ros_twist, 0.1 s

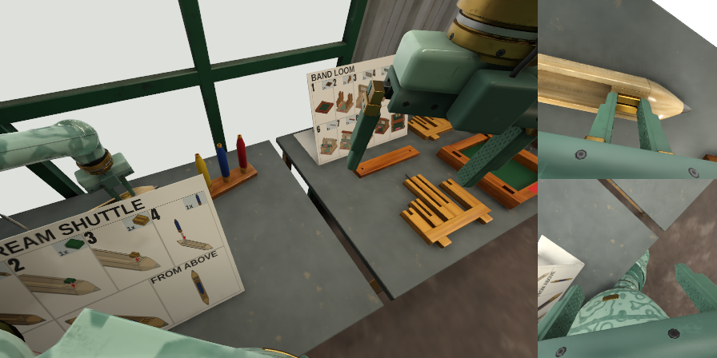R 333 -102 1210, 0 0 -100, 0 -100 0, 110. L 415 506 870, 0 -1 -100, 81 -59 0, 25. Camera 136 16 1386, 63 14 -76, 21 -98 0

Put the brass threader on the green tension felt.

right_twist: {linear: {x: 0.000, y: 0.000, z: 0.000}, angular: {x: 0.00, y: 0.00, z: 0.00}}
right_gripper: {position: 0.110}
left_twist: {linear: {x: 0.000, y: 0.000, z: 0.000}, angular: {x: 0.00, y: 0.00, z: 0.00}}
left_gripper: {position: 0.040}
